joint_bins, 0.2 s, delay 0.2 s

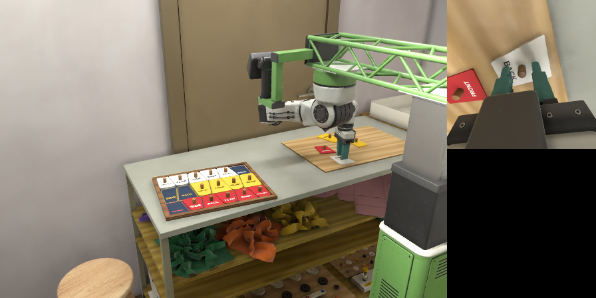R joints -11 75 94 121 -75 -94 -6, 547 -269 36, 0 0 -100, -97 25 0, 33. Torso joints 366. Base. Camera -678 875 762, 84 -38 -39, -42 -91 -3

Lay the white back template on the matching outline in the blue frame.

128 128 128 128 128 128 128 90 128 128 128 128
